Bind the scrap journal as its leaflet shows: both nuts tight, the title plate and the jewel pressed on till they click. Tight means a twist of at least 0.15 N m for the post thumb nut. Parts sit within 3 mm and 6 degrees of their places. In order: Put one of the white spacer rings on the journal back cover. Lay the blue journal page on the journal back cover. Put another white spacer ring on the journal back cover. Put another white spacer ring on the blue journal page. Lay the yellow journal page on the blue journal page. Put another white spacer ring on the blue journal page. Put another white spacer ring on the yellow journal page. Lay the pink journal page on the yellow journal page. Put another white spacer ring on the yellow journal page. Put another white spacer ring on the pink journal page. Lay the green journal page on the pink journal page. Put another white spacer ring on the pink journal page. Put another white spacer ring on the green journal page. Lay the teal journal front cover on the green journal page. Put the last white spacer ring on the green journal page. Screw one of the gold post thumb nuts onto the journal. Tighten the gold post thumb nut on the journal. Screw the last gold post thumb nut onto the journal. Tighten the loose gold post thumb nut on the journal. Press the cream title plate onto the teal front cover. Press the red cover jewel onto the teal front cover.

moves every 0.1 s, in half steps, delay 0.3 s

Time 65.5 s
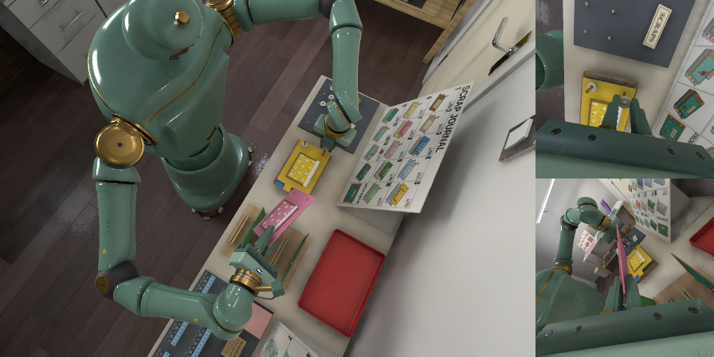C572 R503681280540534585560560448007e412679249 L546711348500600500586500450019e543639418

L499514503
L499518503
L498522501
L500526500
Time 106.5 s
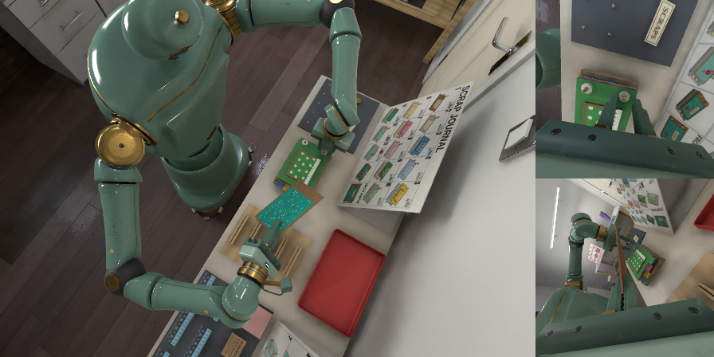C572 R507685285542527587541579455002e414684250 L546711347500600500587500451027e544646418

R495496518509506510500 L456428428479490488500
L452434423477490488511
L448442422477490488500
L442452422479490488506
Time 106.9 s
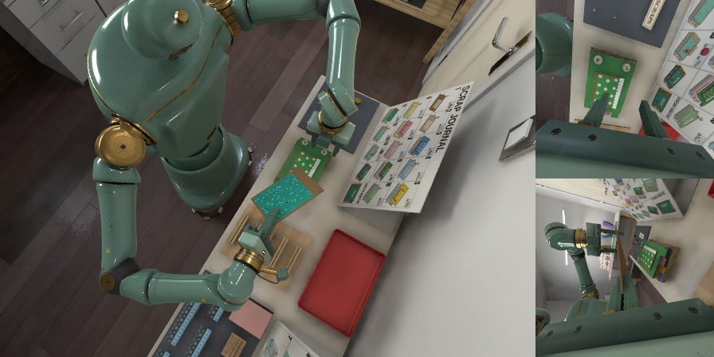C572 R505684293545522587525590465002e410685251 L540691336507599490589490456053e541636414

R500498500 L428468426482492489500
L418486432484494490503
L412498435485494492500
L414502439487494493500
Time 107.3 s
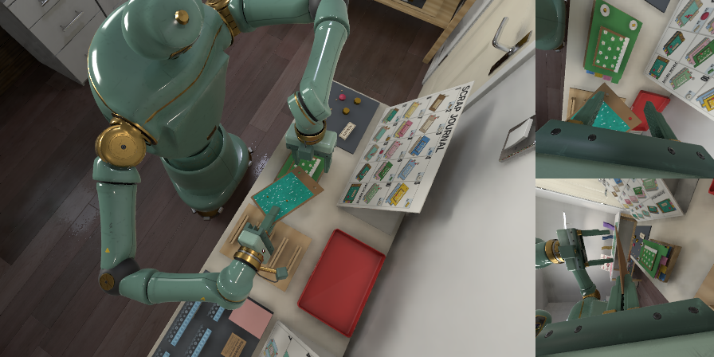C572 R505684293545521587524591465002e409686251 L528679319517595476591475466070e535630404

L430502453491496497500
R498498501 L450502468493498498500
L476502483
L492500494497500499505
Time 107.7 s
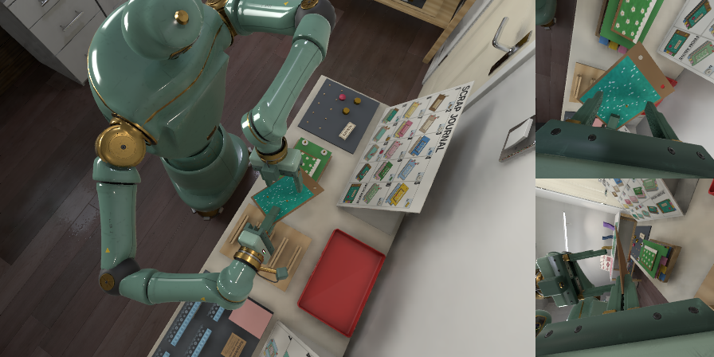C572 R505684293545521587524591465002e409686251 L509679304524592468590467473073e526628389

hold
hold
L499500503500500500497
hold
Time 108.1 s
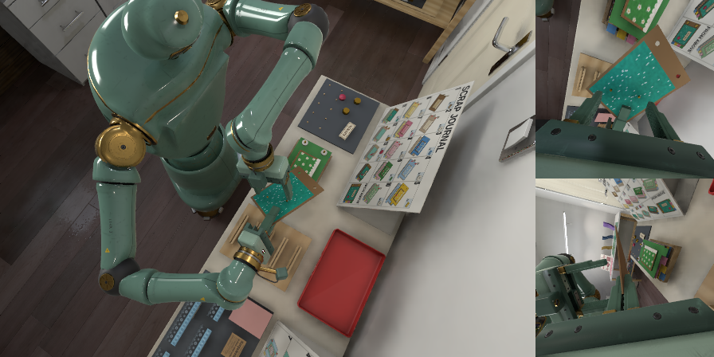C572 R505684293545521587524591465002e409686251 L504679301525590465590465474078e522628384

hold
hold
L506514498500504500500
L511528494499506498500
L510528493
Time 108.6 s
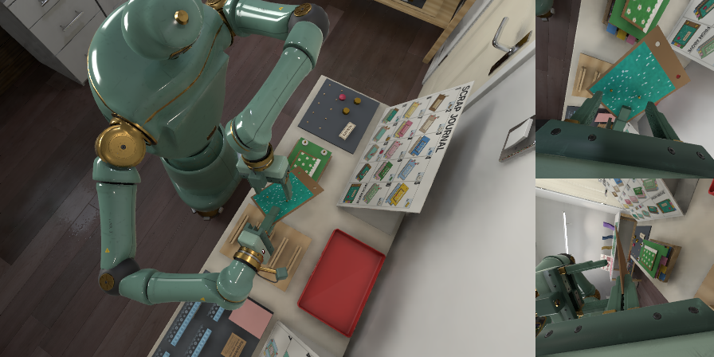C572 R505684293545521587524591465002e409686251 L504679301525590465590465474075e522628384

L506520492
L503510495
L500502500
hold
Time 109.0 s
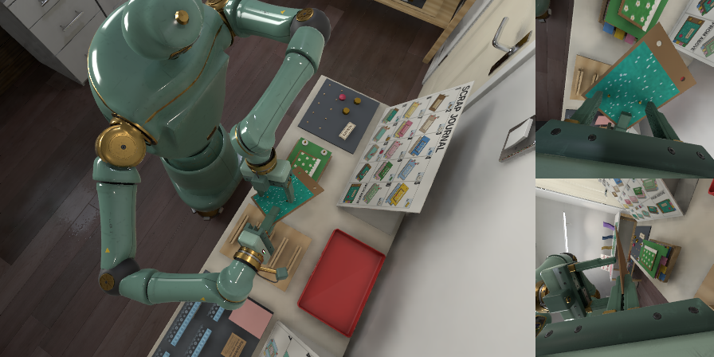C572 R505684293545521587524591465002e409686251 L506684300525590465589465472075e524631384

L499498503500500500477
hold
hold
L500500500
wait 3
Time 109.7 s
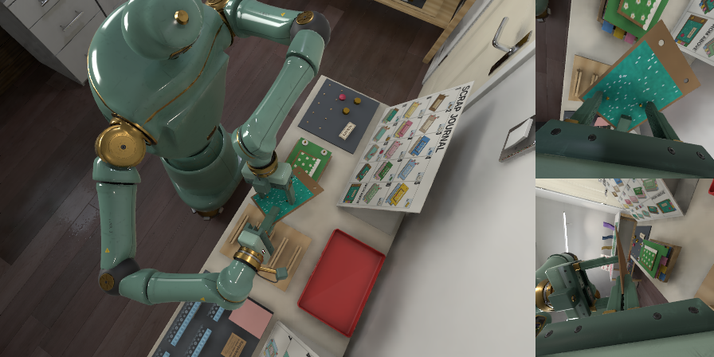C572 R505684293545521587524591465002e409686251 L507686299525590465589465472075e524632383

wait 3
R499498503500498500528
hold
L498498501
hold
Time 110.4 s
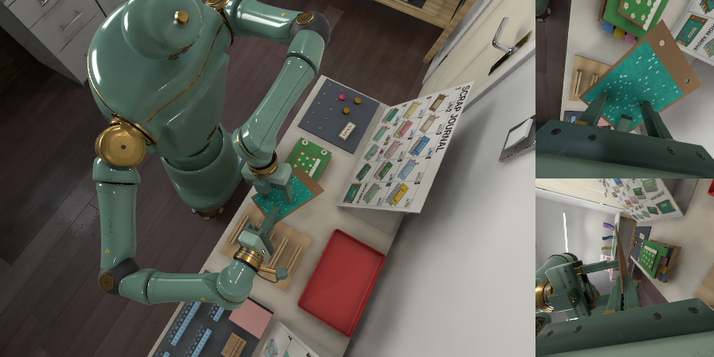C572 R505684293545521587524591465002e409686251 L507686299525590465589465472060e524632383

R493496490 L504500513
R485492473 L517506534
R474486450 L525518553503494503500
R460480427 L526534563509486510500
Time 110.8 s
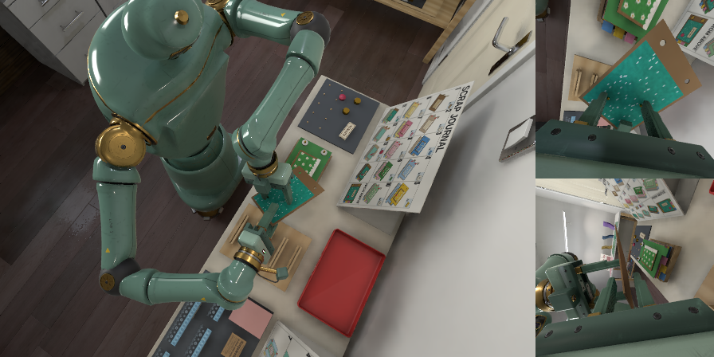C572 R505684293545521587525591465030e410686251 L507686299525590465589465472060e524632383

R449478411 L519544561516480516500
R447476406 L513548553521474519500
R456478420 L506546544521472519500
R467484441 L504544541521472519500
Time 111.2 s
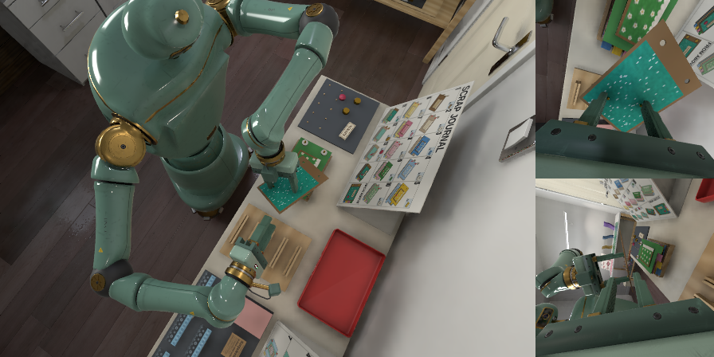C572 R500681282545521587524591465030e405682250 L511690309523592468592468476060e530633391

R481490466501498502500 L508544544521474519500
R492496488 L511544549519474519500
R497498499500500500500 L516540550516476518500
L519532546511482513500
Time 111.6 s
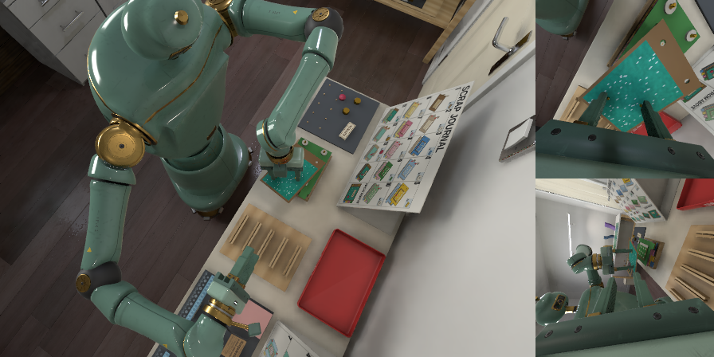C572 R490677264545521587525591466030e402677249 L513701320514598486599485492060e534639393

L515520533505488509500
L507508515
L501500504503500501500
hold
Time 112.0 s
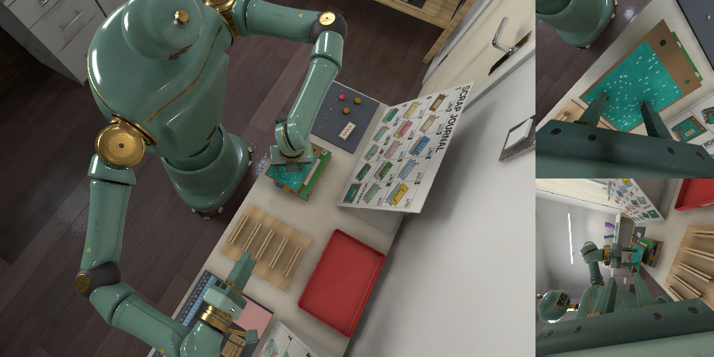C572 R489677263545521587524591466030e402677249 L517710330502600499600498508060e538645398

hold
L531498492
L559500488498500501500
L543504491
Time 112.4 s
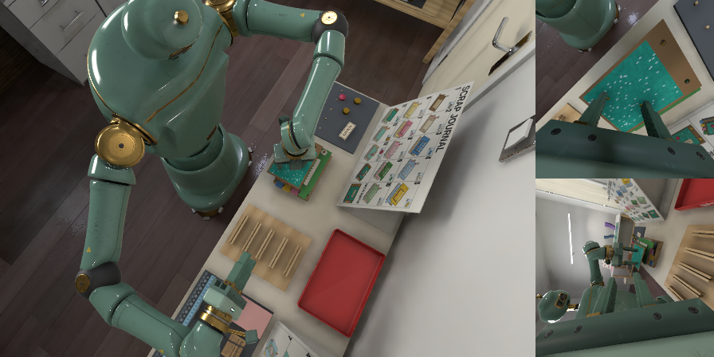C572 R489677262545521587524591466030e402677249 L518711332500600501599500510060e539646400

L514508498
L500510500
L498510501
L499514503
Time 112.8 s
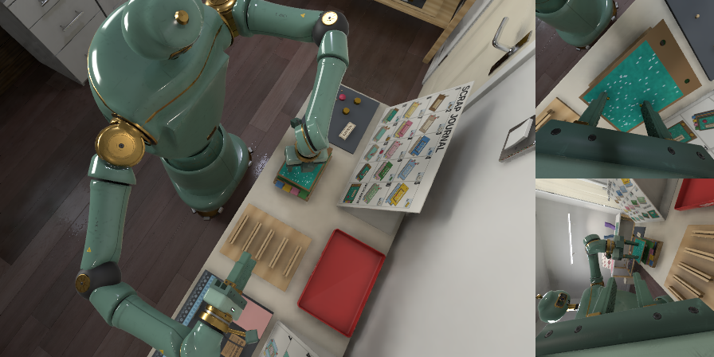C572 R490677263544521587524591466030e402677249 L526712330499600500599501510060e539647400

L499516503
L498512501
L500508500499498498515
L500504500500500500509
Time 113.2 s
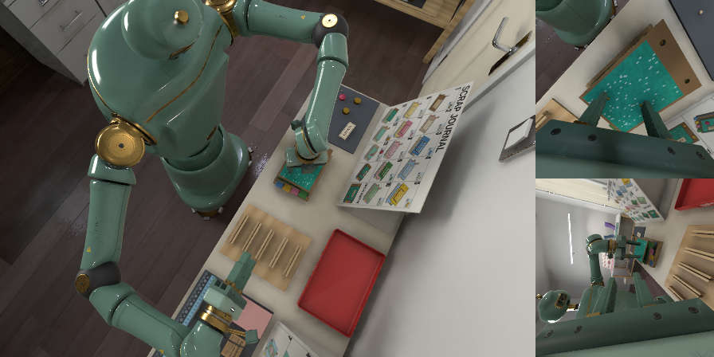C572 R489677263544521587524591466030e402677249 L526715330499600500599501510060e540648400

hold
hold
hold
hold
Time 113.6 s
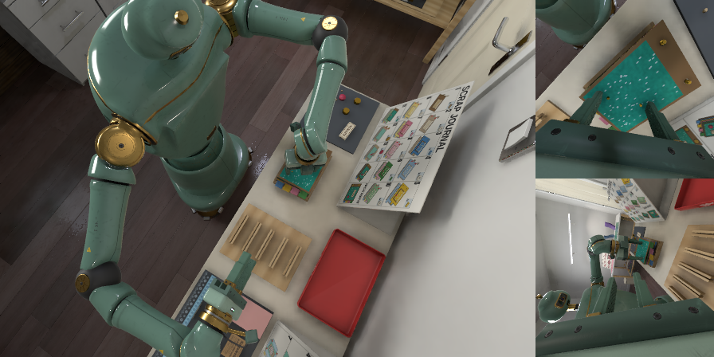C572 R489677263544521587524591466030e402677249 L526717330500600500599500511075e540650400

L499476503
L502456508500494500500
L525462538499472498500
L550482572500448500474
L564494589500438500500
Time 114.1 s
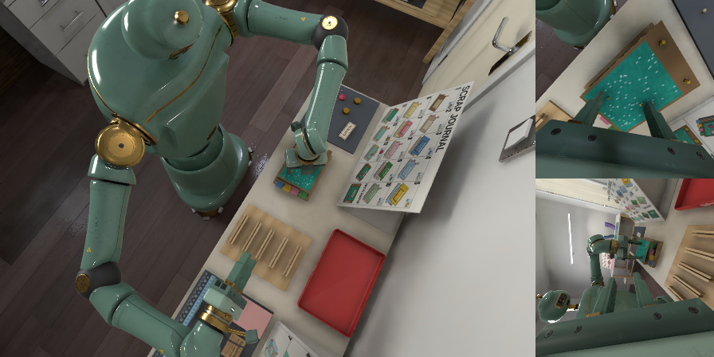C572 R489677263544521587524591466030e402677249 L526715330499600500599500511069e540648400

L564498591500436500475
L564500591502436499500
L564506591502436499500
L562518589502436499500
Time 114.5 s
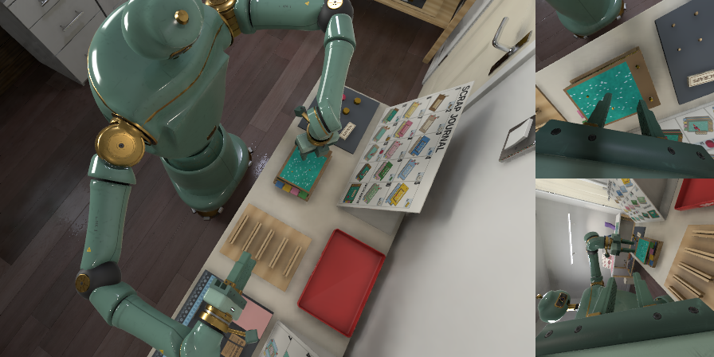C572 R489677263544521587524591466030e402677249 L536710344500600500591500543043e544646415

L561528588502438499500
L561532586500438500500
L561534586500438500500
L561536586502440499500
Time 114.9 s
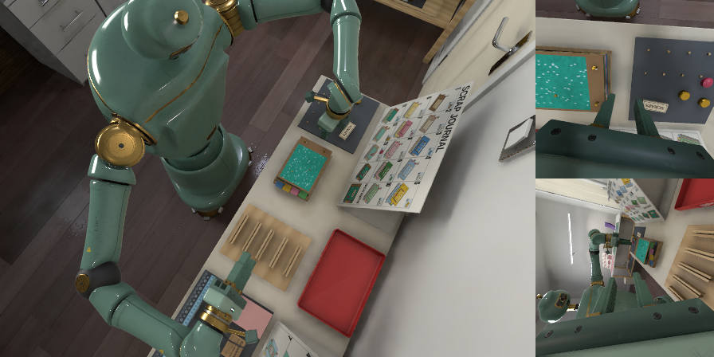C572 R489677263545521587524591466030e402677249 L550712364500600500559500581034e546649435

L557536581502444499500
L543532564500454500500
L531526545500468500500
L515514522502484499500
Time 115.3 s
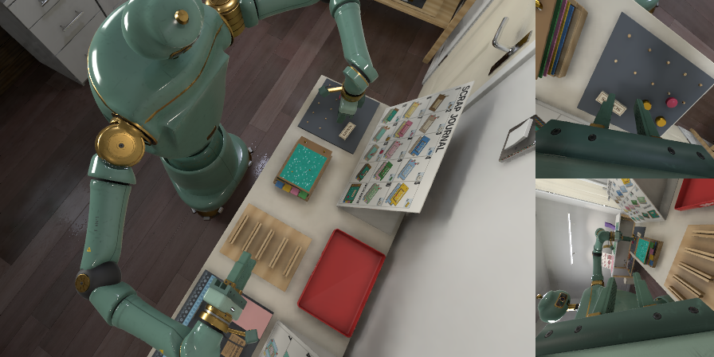C572 R489677263545521587524591466030e402677249 L563719383500600500516500599034e544655451

hold
hold
hold
L498508501
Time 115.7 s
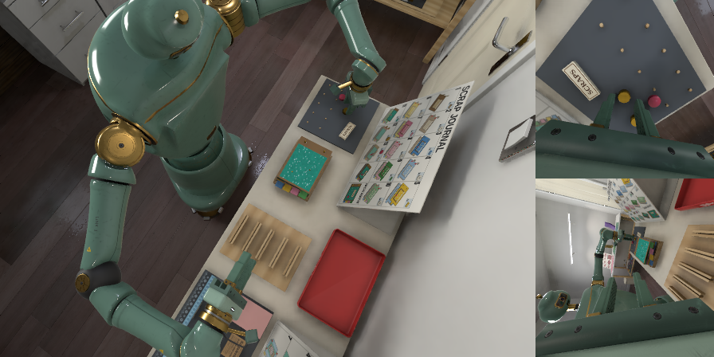C572 R489677263545521587524591466030e402677249 L570725393500600500490500599034e542658458

L497518499
L499524498499502498500
L500524500
L498514501
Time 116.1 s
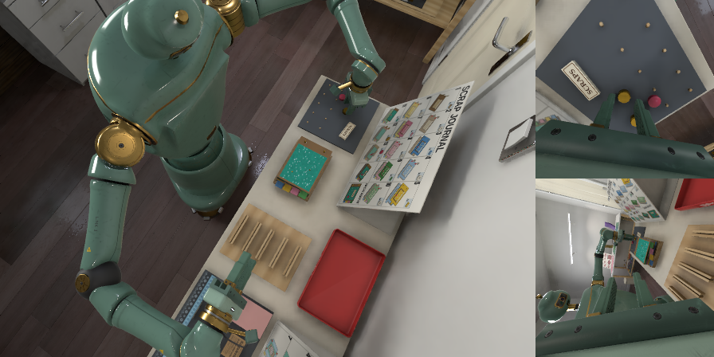C572 R489677263544521587524591466030e402677249 L570726393500600500490500599034e542659458

hold
hold
L500498500500500500482
hold
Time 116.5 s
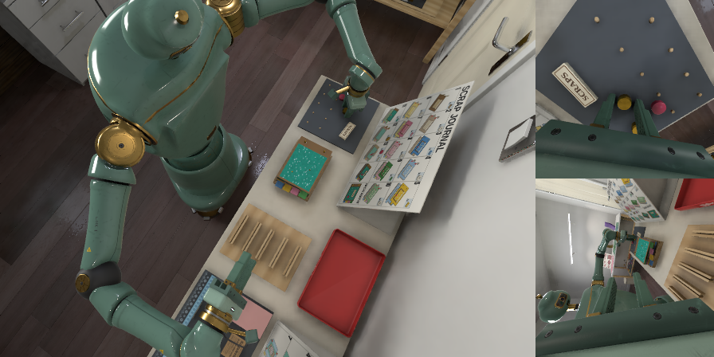C572 R489677263544521587524591466030e402677249 L570731393500600500491500600034e542661457

hold
hold
hold
hold
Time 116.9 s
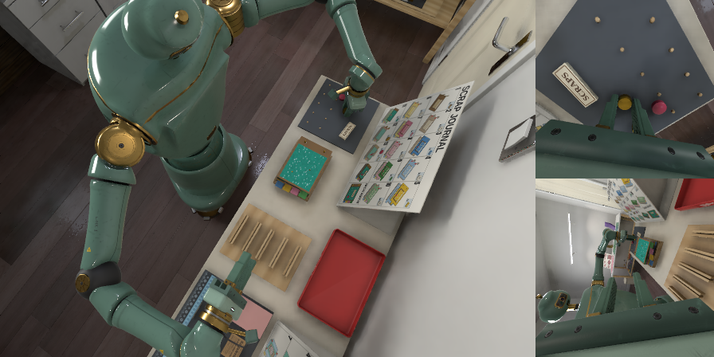C572 R489677263544521587524591466030e402677249 L570731393500600500491500600024e542661457

L495470497500496500500
L486442490500486500500
L464440465500460500500
L439454440501434502500
L426466427501420502500
L424470426501416502500
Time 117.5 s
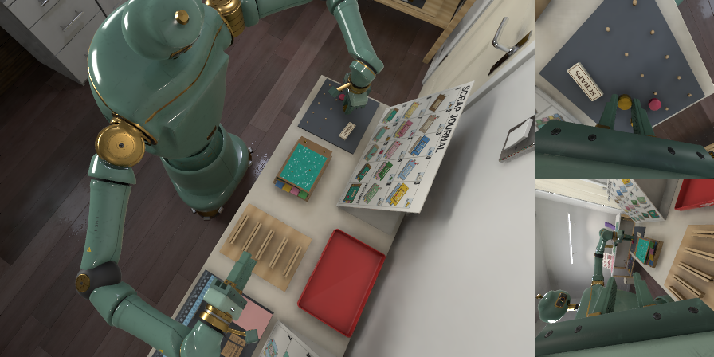C572 R489676263544521587524591466030e402677249 L568723391501600500481500598024e542658458

L422472426501416502500
L421472424500414500500
L424474426500416500500
L425478427499416503500
